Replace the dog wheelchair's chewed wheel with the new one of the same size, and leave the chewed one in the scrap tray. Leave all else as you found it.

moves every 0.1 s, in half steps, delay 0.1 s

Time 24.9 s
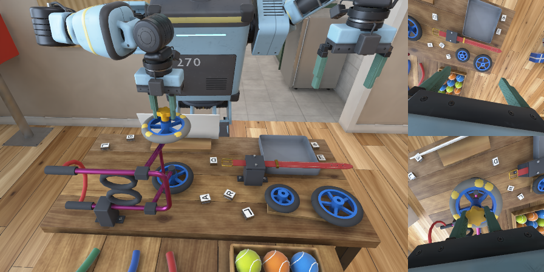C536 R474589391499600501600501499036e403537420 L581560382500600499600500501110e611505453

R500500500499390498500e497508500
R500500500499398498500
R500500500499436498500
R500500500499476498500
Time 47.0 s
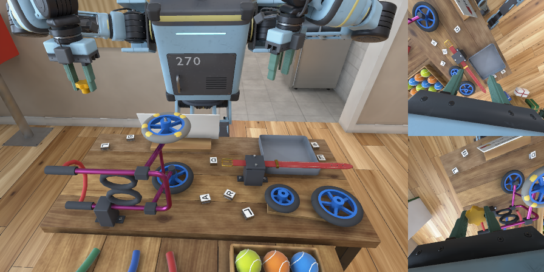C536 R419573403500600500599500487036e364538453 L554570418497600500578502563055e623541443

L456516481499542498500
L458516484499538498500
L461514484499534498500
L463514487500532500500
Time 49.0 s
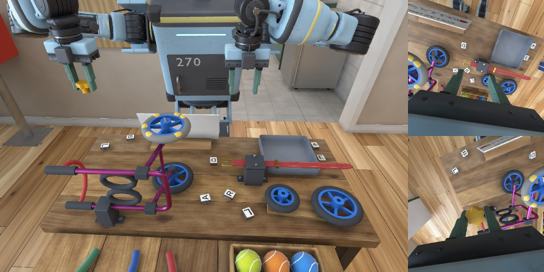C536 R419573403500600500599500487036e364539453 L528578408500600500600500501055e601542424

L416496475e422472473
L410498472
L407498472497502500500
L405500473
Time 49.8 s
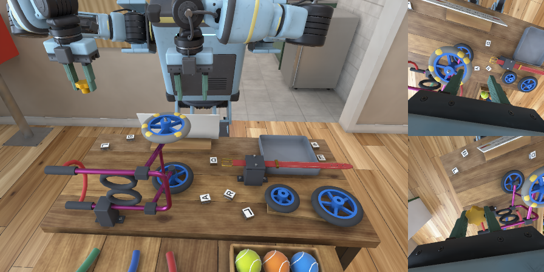C536 R419573403500600500599500487036e364539453 L491577397501600500600499500055e564535415

L423514477e420502507
L442528483e442510506
L469534488e471516501
L489532496e493518498
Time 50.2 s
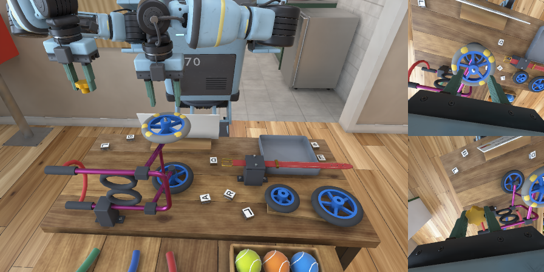C536 R419573403500600500599500487036e364539453 L475579392501600500600499500055e546536416

L499516498e504506499
hold
hold
hold
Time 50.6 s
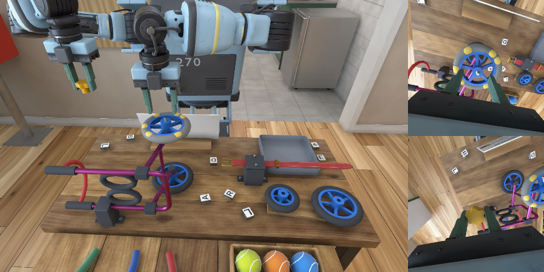C536 R419573403500600500599500487036e364539453 L474583391500600500600500500055e545538416

L504512499
L508522497500500500494
L508532497
L504536499500500500497
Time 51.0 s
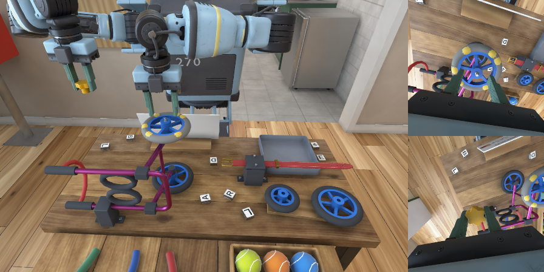C536 R419573403500600500599500487036e364539453 L474586391500600500600500500049e546539415

L503534500
L502524499
L500514500
hold
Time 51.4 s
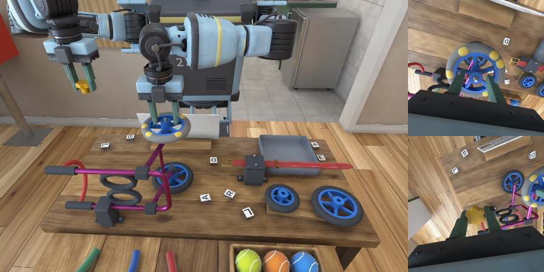C536 R419573403500600500599500487036e364539453 L475593391501600500600499500046e547543414

hold
L500498500500500500460
L500498500500500500460
L500500500500500500460
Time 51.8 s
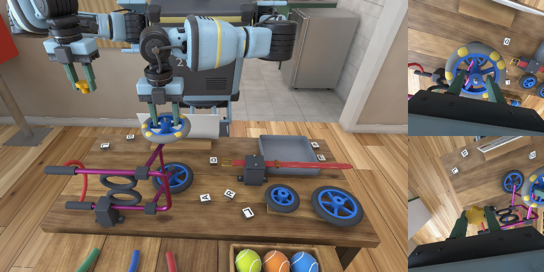C536 R419573403500600500599500487036e364539453 L475593391500600500600500500046e547544414

L500500500500500500469
hold
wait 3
L500482500
L500460500
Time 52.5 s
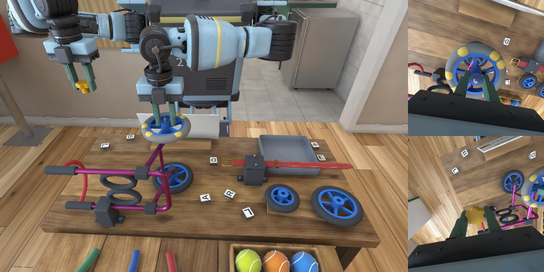C536 R419573403500600500599500487036e364539453 L475593391501600500600499500029e547544414

L500440500
L503430500
L512424503e510454510
L532432509
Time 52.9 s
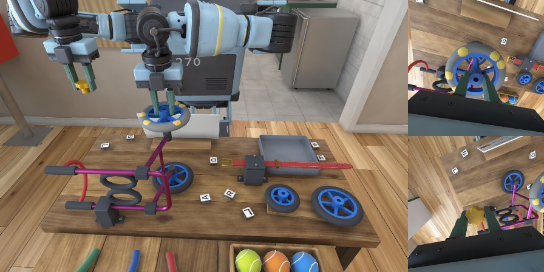C536 R419573403500600500599500487036e364539453 L475582391500600500600500500029e547538415

L563456518
L590484528
L605502531
L607510533
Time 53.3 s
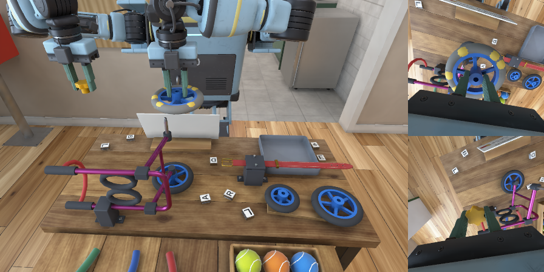C536 R419573403500600500599500487036e364539453 L487572395500600499600500500029e559533416

L604518532e610510513
L601524532
L600532530
L599538529
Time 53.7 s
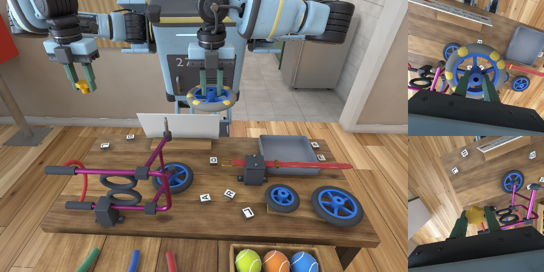C536 R419573403500600500599500487036e364539453 L509575402500600499600500500029e583535418

L597538530
L598538532
L598538532
L597538530503500500500e591526562
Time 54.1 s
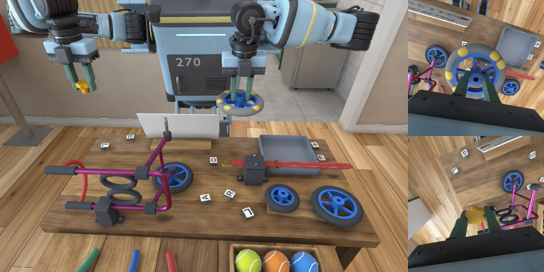C536 R419573403500600500599500487036e364539453 L530584408500600499600500500029e604542426

L597538530e588520572
L597538530e583524578
L597538530
L596540528
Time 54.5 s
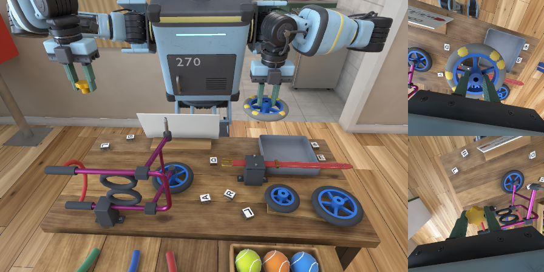C536 R419573403500600500599500487036e364539453 L551592415500600500600500500029e623548441

L589548526
L578560524
L563572521500500500500
L549580516
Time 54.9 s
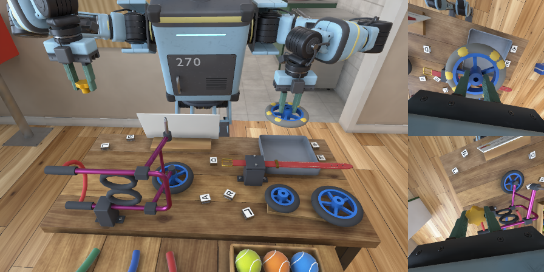C536 R419573403500600500599500487036e364539453 L570603421500600500600500500029e636554460

L536586511
L522588506
L510586503
L503580500e495518494
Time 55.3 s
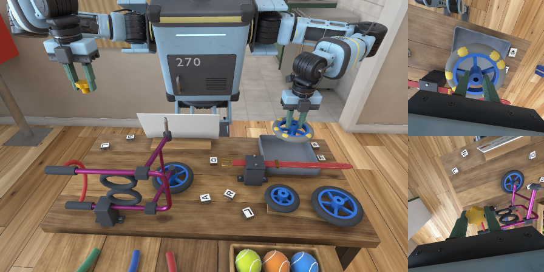C536 R419573403500600500599500487036e364539453 L579621424500600500600500500029e639560470

L500562500e497510492
L498542501
L498520501
L500506500
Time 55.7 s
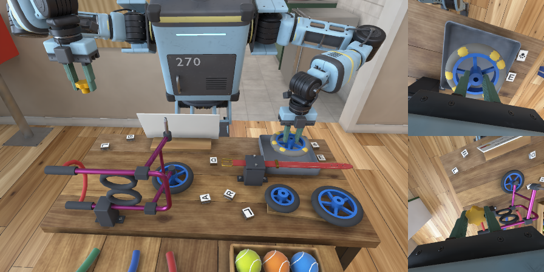C536 R419573403500600500599500487036e364539453 L579635424500600500600500500029e638563468

hold
hold
L501512502
L501526502
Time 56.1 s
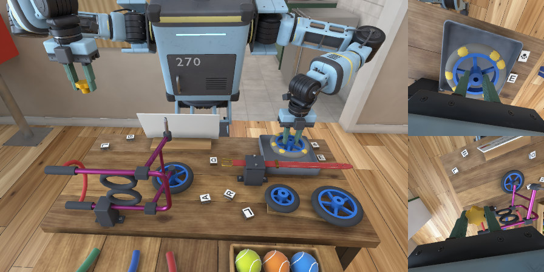C536 R419573403500600500599500487036e364539453 L579636423500600500600500500029e638563468

L501536502
L501538502
L500532500
L501524502
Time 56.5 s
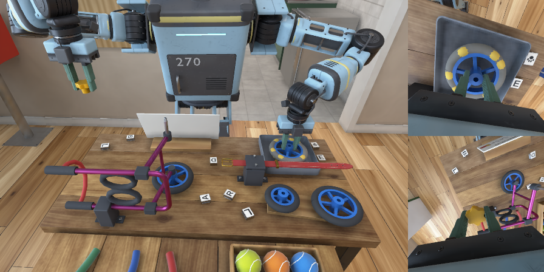C536 R419573403500600500599500487036e364539453 L579644424500600500600500500029e638565467

L500514500
hold
hold
hold
L500504500501500502520
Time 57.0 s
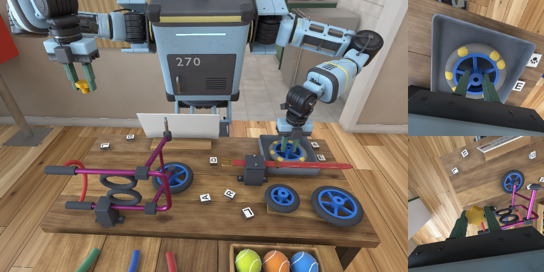C536 R419573403500600500599500487036e364539453 L579646424501600500600499500029e637566467

hold
hold
hold
hold
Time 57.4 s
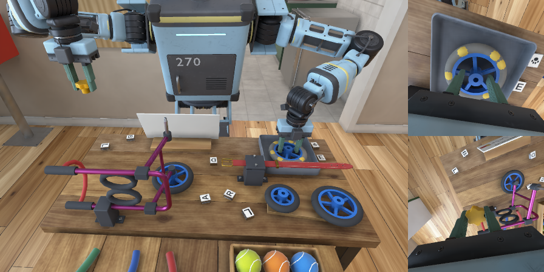C536 R419573403500600500599500487036e364539453 L579646424500600500600500500049e637567467

hold
L500484500
L500464500
L500438500
L500422497
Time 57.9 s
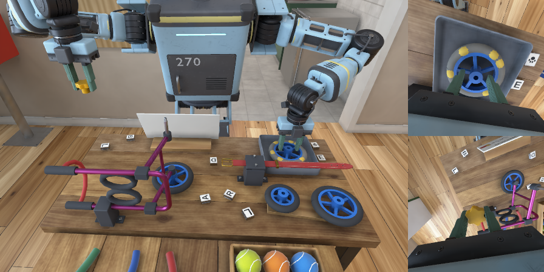C536 R419573403500600500599500487036e364539453 L579643424500600500600500500049e638565468

L506414481
L511420462
L520446433500500500500e491482474
L524476412500500500503e485488459
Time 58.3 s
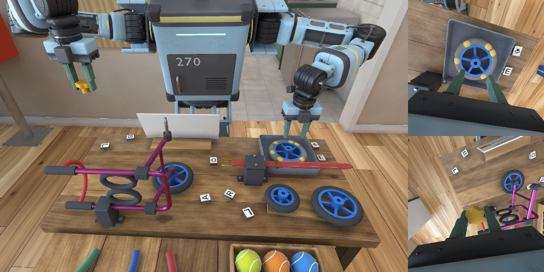C536 R419573403500600500599500487036e364539453 L580626420500600500600500500049e639561469

L529492401
L529500401
L529500401
L529500401
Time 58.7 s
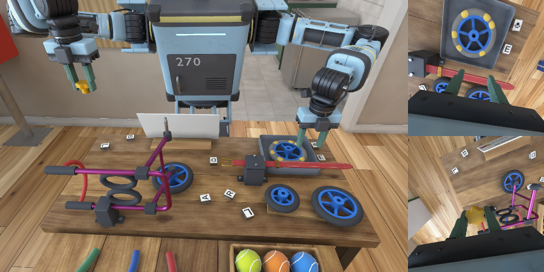C536 R419573403500600500599500487036e364539453 L586622400500600501600500500052e635560459

L529502401
L529502401499500498503e461498441
L529504401e456498441
L527508405e451504441
